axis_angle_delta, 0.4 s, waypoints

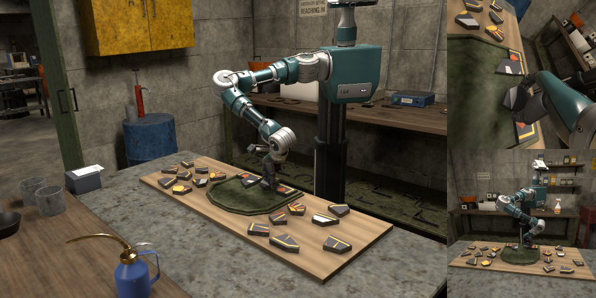R 272 -350 65, -1 0 -100, -99 -12 1, 58, tips 15 10 125, 24 84 125, 7 83 125, -10 43 56, -22 42 51. Base. Camera 1536 -539 636, -95 2 -32, 4 100 -6

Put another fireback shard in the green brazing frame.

position: 0.0 0.1 -0.8; rotation: -0.29 -0.05 -0.96 0.1; gripper: 4.3; thumb: 0.3 3.7 -0.9; index: -0.1 -2.0 -0.3; middle: -0.1 -2.0 -0.5; ring: 0.0 0.0 0.0; little: 0.1 0.0 0.0
base: 0.0 0.0 0.0
